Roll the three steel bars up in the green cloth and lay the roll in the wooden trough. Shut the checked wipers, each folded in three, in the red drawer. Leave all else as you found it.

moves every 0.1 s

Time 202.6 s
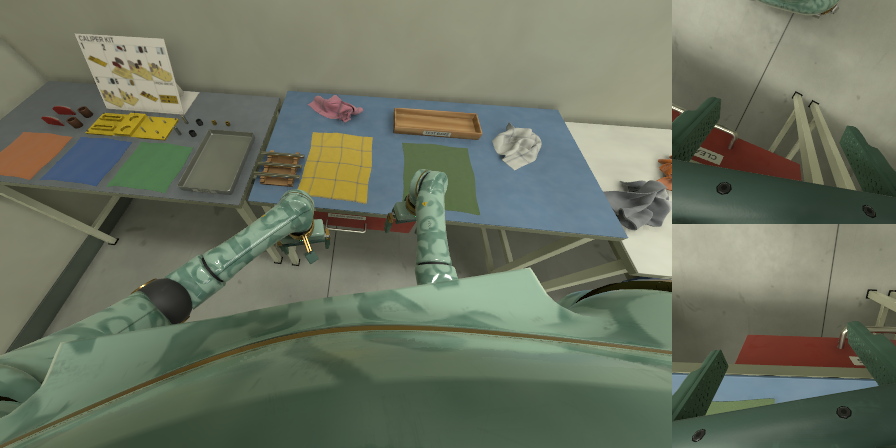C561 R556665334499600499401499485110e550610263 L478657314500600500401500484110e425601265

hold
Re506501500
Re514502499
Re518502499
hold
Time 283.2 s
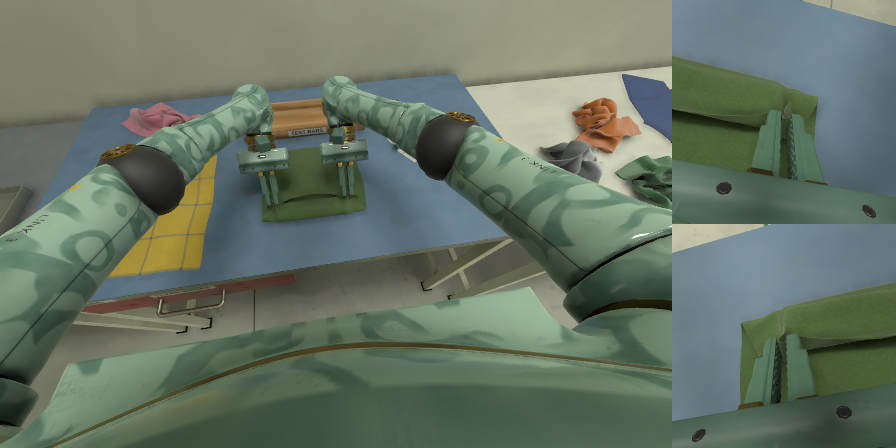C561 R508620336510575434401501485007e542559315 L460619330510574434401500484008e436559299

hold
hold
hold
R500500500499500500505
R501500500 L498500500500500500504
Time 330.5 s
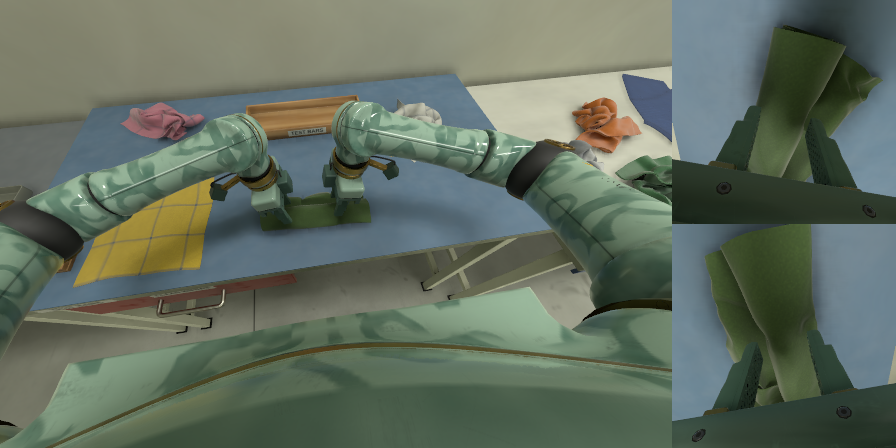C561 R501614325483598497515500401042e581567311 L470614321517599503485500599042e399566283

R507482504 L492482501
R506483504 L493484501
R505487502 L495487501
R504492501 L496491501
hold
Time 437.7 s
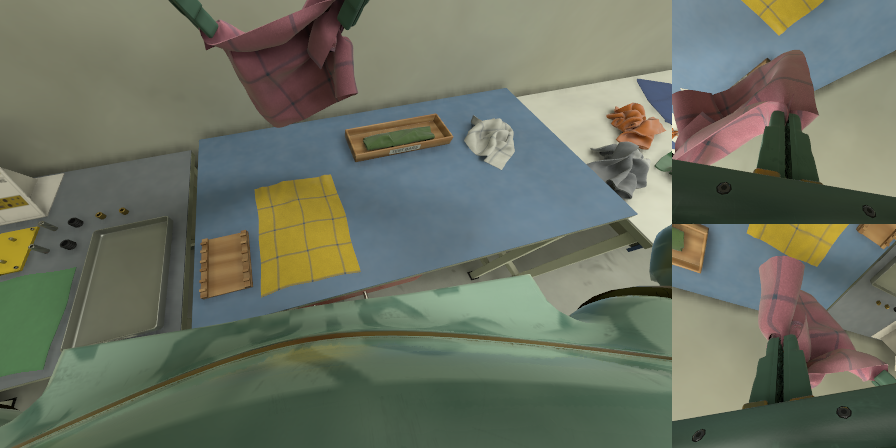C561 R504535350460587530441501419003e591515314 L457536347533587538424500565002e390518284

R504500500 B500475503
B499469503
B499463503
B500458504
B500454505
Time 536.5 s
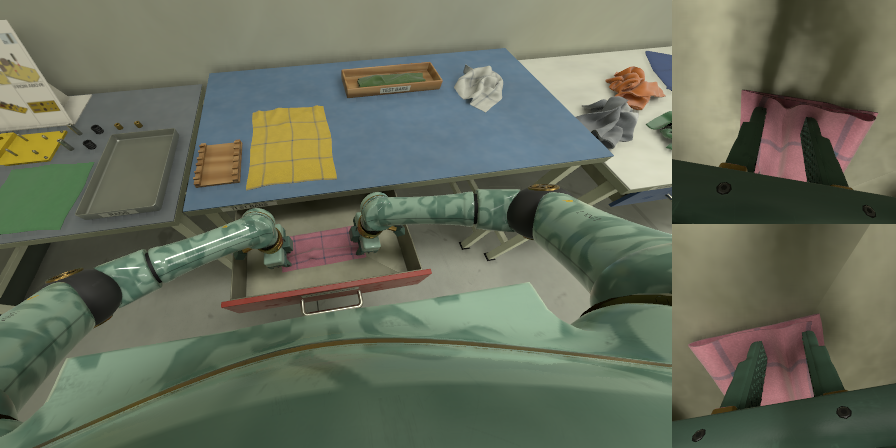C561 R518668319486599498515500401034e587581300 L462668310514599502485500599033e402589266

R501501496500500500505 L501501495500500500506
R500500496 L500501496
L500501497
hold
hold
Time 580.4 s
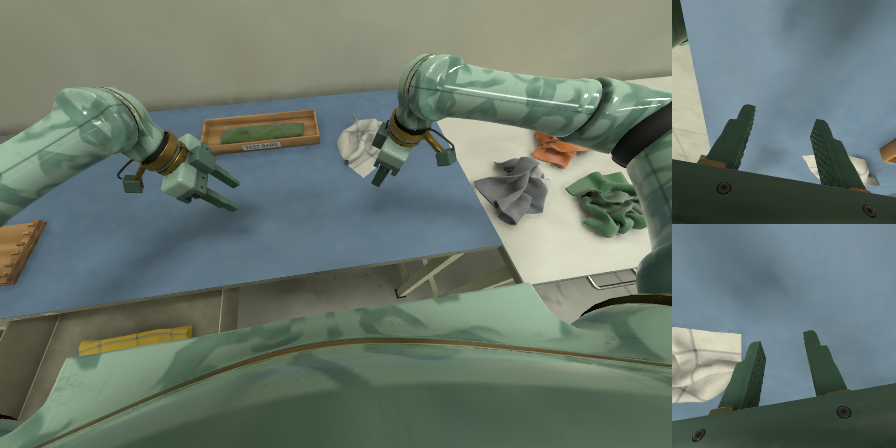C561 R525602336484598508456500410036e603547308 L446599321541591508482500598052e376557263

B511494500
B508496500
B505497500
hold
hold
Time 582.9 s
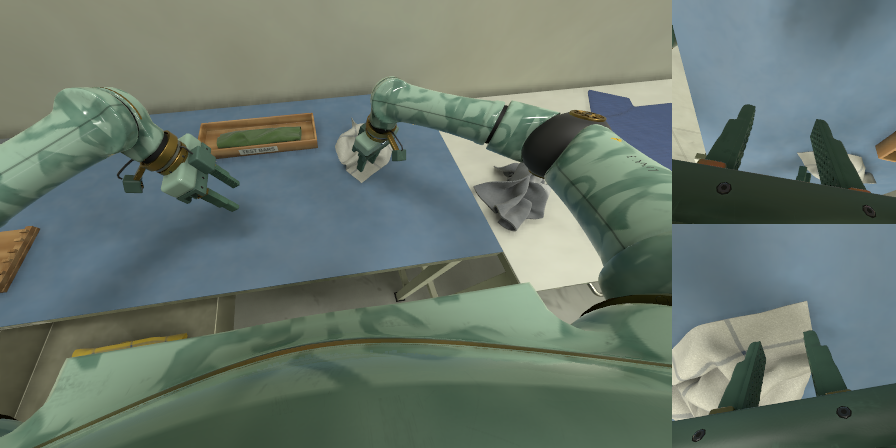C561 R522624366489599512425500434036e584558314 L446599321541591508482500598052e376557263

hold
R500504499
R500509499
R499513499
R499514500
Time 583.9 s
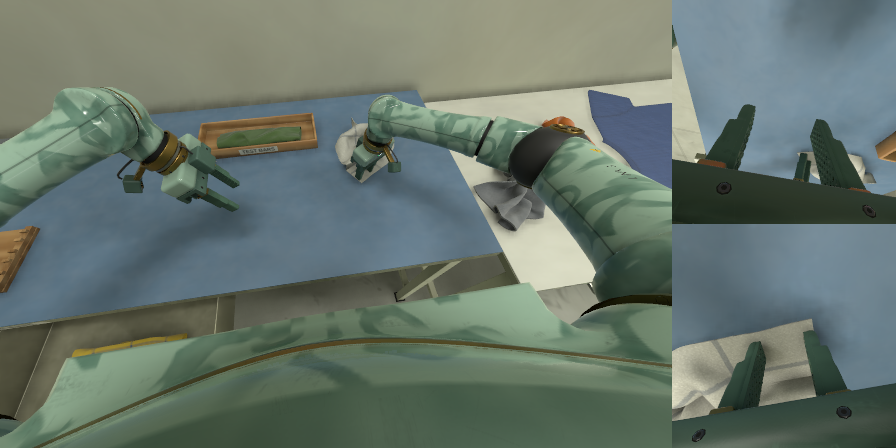C561 R522634366489599512425500434036e581563313 L446599321541591508482500598052e376557263

R500502499
hold
hold
R501502500500500500497
R502502501500500500490
hold
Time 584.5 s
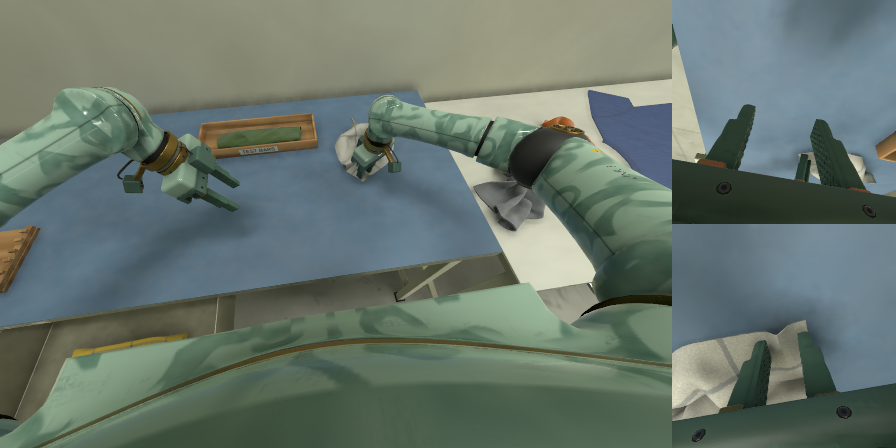C561 R522634366489599512425500434026e581563313 L446599322541591508482500598052e376557263

R502502501500500499496
R503502501
R503502501500500500494
R503502502
R503502501500500500495
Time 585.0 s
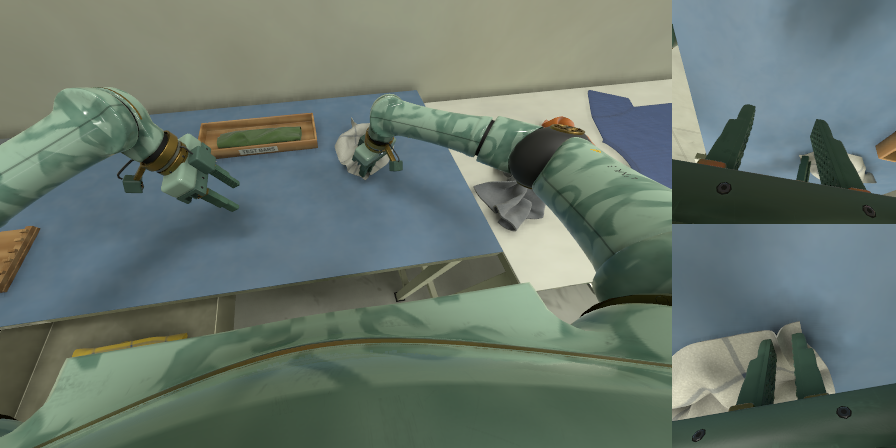C561 R523634367489599512425500434011e581563313 L446599322541591508482500598052e376557263

R502502501
R503502501500500499497
R503502501
R503502502500500500495
hold
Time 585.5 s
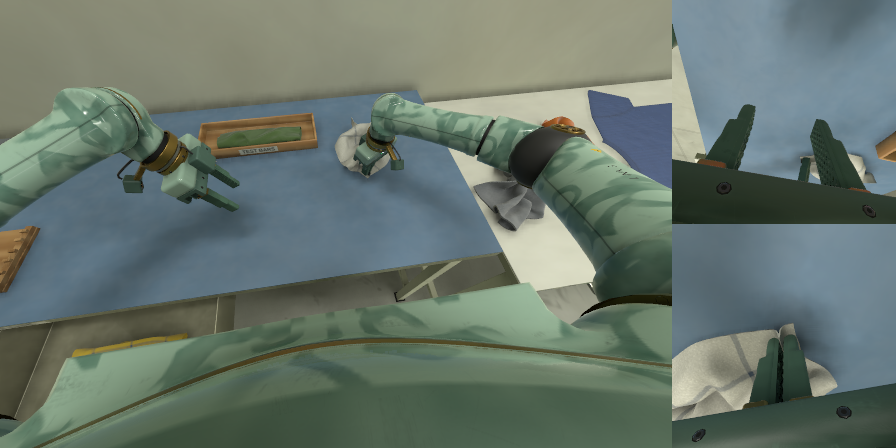C561 R524634368489599512425500433002e581563313 L446599321541591508482500598052e376557263

R503502501
hold
hold
hold
R501495500
R501488500
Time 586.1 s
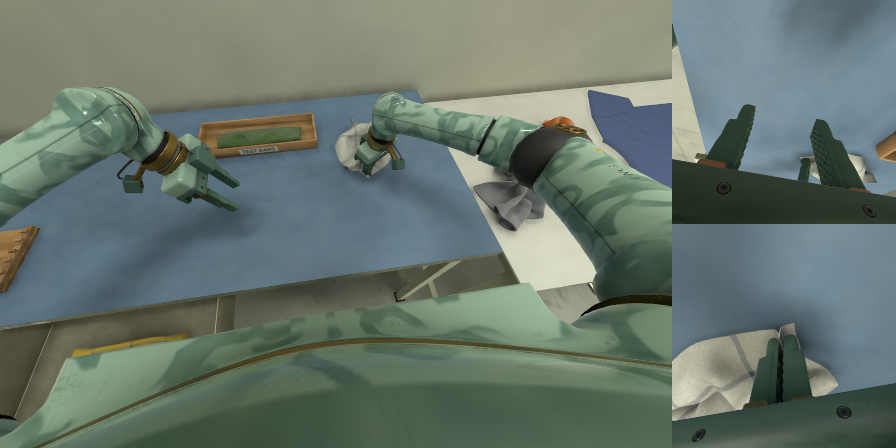C561 R524634368489599512425500434002e582563313 L446599321541591508482500598052e376557263

R500481500
R500476499
R500473499500499500500
R499471499500497500500
R498468498500494500500
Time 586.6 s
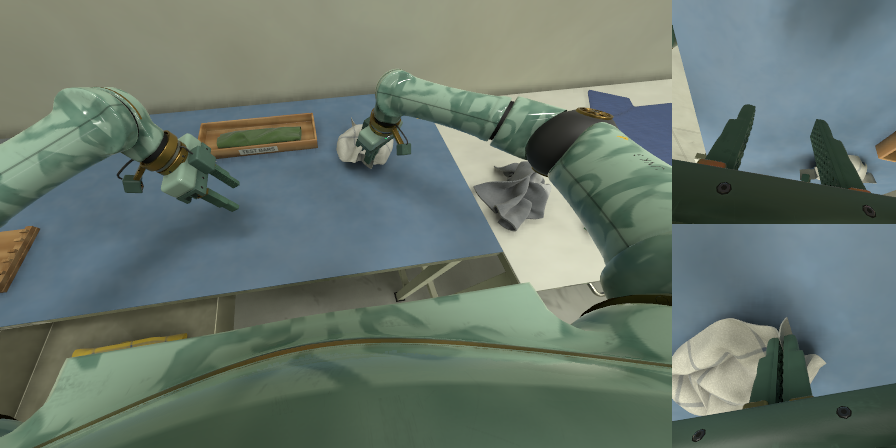C561 R524620368489599512427500432002e585557314 L446599321541591508482500598052e376557263

R498466496500492501500
R497463495500490501500
R496461495500488501500
R496460495501487501500 L501499500500500499500
R496460494501486501500 L503499500501500498500
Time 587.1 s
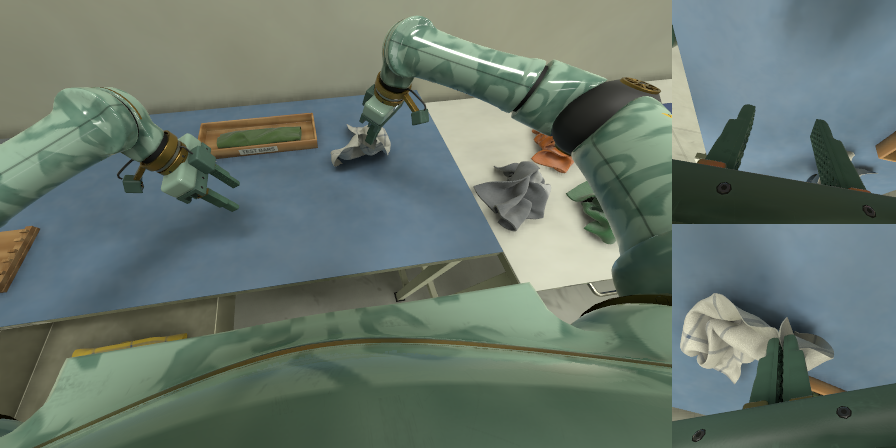C561 R522602366485598511440500420002e588547315 L446599321542591508482500598052e376557263

R495461493500485501500 L505498499501500496500
R495462493500486501500 L506497499501499494500
R495463493500487500500 L508496500501499493500
R495465493501487500500 L509495500502499492500
R495467491500488501500 L511495500502499490500
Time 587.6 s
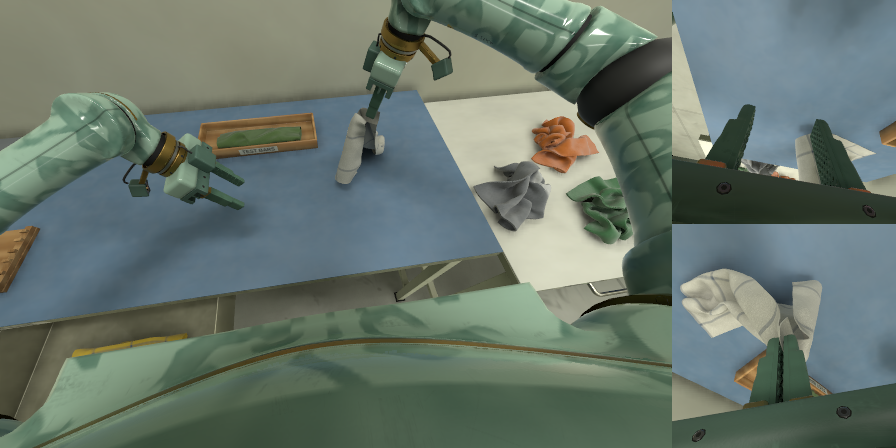C561 R519579362481598508465501406002e588538316 L450598322552585510480500598052e375559261

R495467488500488501500 L512494500503499489500
R494465486500487501500 L512494500503499489500
R493464484500486501500 L512494500502499489500
R493465482500486501500 L512494500502499489500
R493466481500487501500 L511494501502499489500
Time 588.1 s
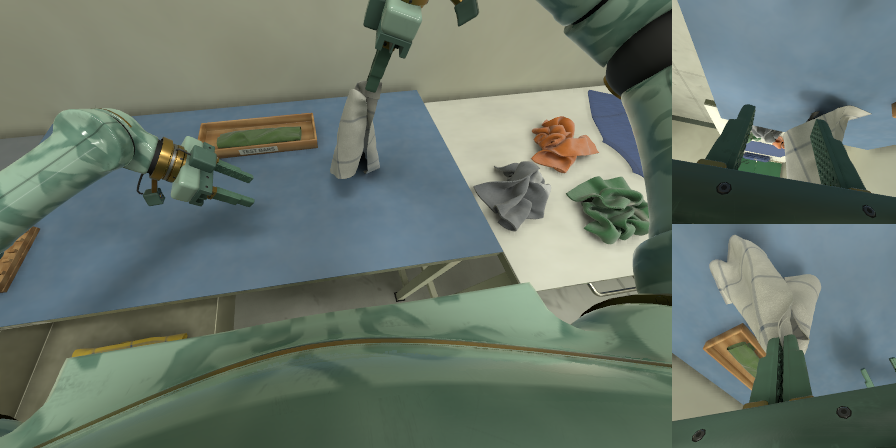C561 R516562355478597503487500401002e587528317 L456595322566573514479500598052e375563257

R493468481500487500500 L510494500502499490500
R493470481499488500500 L510494500502499491500
R494474483499489501500 L508495500502499492500
R496479486500491501500 L506496500502499494500
R497485490500494500500 L505498500501499496500
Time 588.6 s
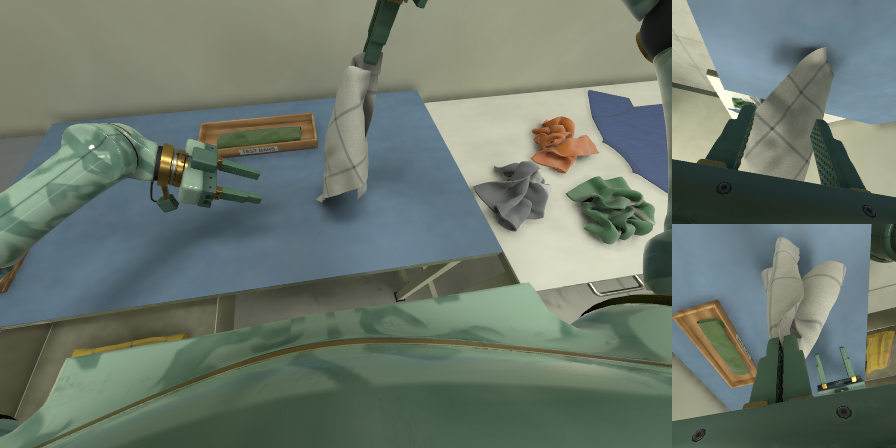C561 R513545345476597498511500401002e586519316 L461592322578560519477500597052e375566254

R498490494500496500500 L504498500501500497500
R499496497
L500500499500500499500
L500500499
hold
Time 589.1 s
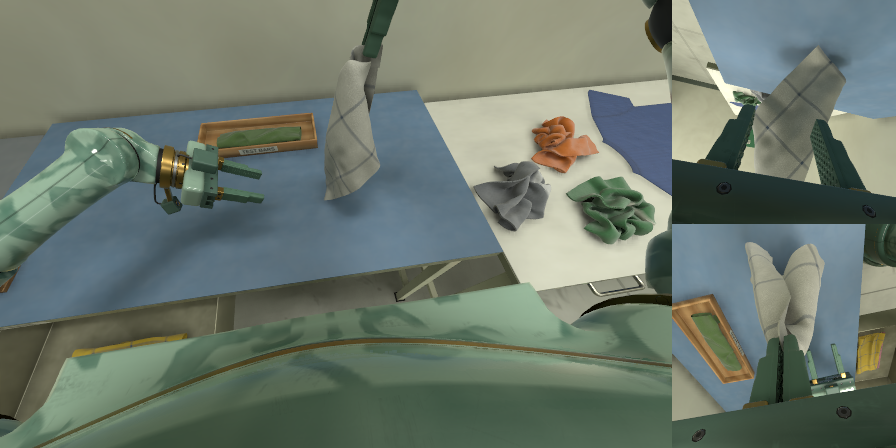C561 R512542344476597497514500401002e585517316 L462592322580557519477500597052e375567253

hold
hold
hold
R500499499
R500498499 L500498500
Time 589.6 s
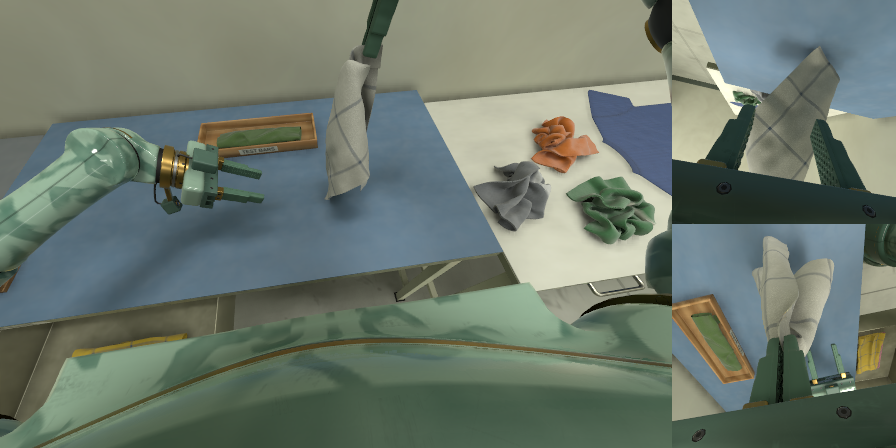C561 R512542344476597497514500401002e585517316 L462592322580557519477500597052e376567253

R500493499e501489497 L500493499e501496500
R500485499e502478494 L500486499e503489498
R500478498e501471493 L501478499e504482498
R500474498e500469493 L501473499e503479499
R500474499e499471494 L500474499e502479499
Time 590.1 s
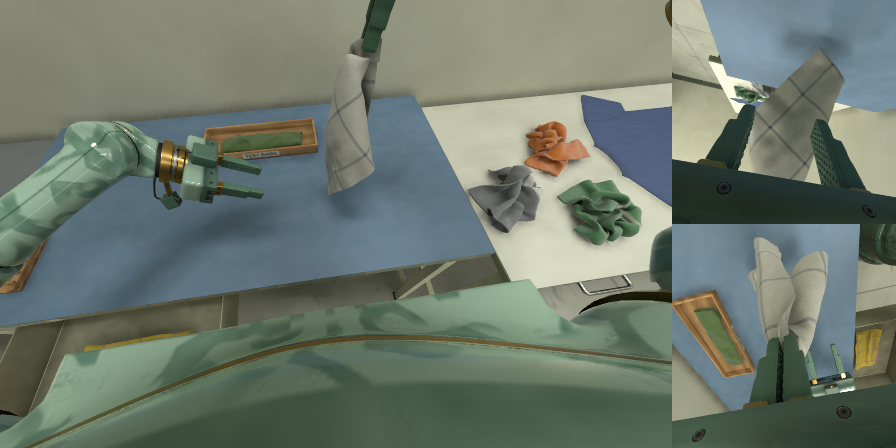C561 R511541345476597497514500401002e585513315 L462590325580557519477500597052e376568255

R500477500e499475495 L500478500e502481498
R500479501e499478496 L500481500e503482498
R500482500e499480497 L500482500e503483498
R500488500e501483498 L500487500e504485498
Re501492499
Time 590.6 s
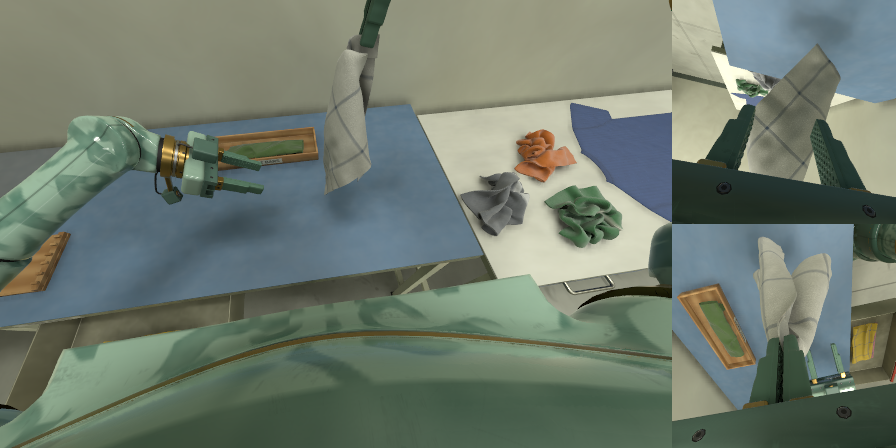C561 R511541348476597497514500401002e584510316 L461590327580557519477500597052e378568257

hold
hold
hold
hold
hold
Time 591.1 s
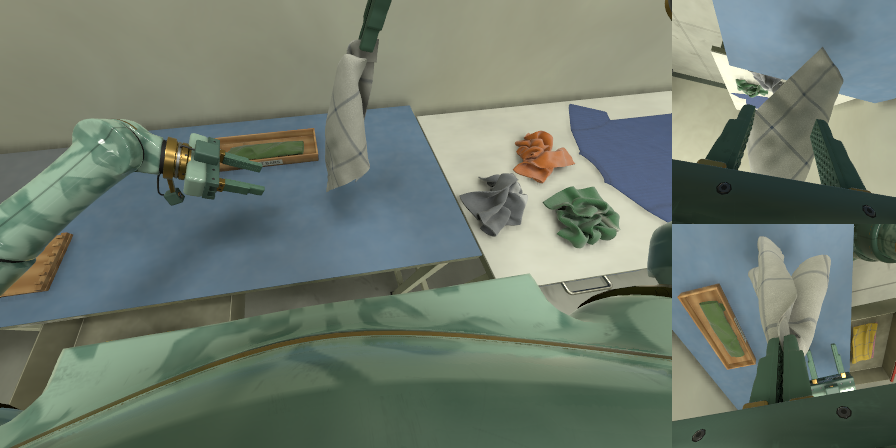C561 R511542348476597497514500401002e584512316 L461592327580557519477500597052e378570257

hold
hold
hold
hold
hold
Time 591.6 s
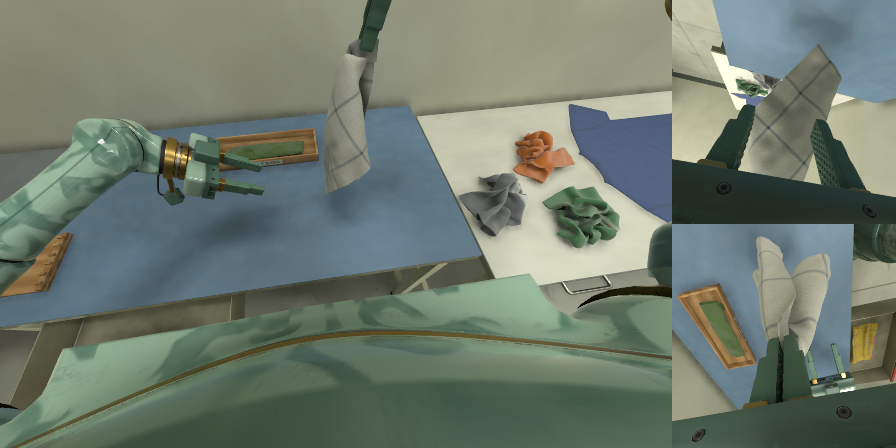C561 R511542348476597497514500401002e584512316 L461592327580557519477500597052e378570257

hold
hold
hold
hold
hold
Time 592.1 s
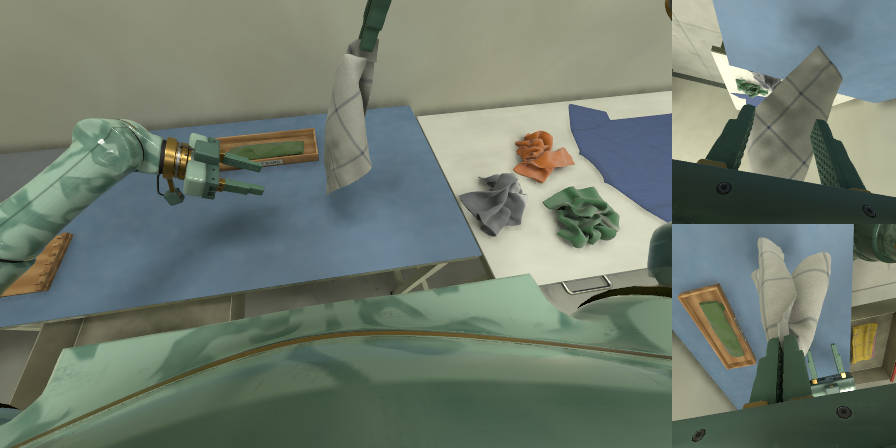C561 R511542348476597497514500401002e584512316 L461592327580557519477500597052e378570257

hold
hold
hold
hold
hold
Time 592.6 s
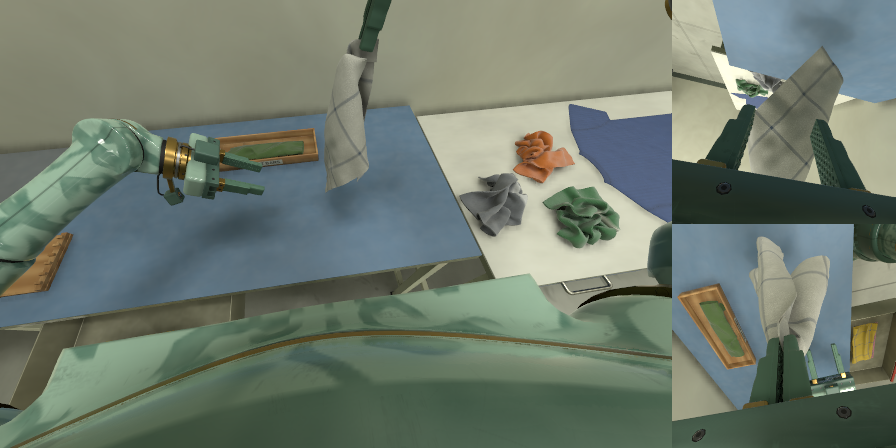C561 R511542348476597497514500401002e584512316 L461592327580557519477500597052e378570257

hold
hold
hold
hold
hold
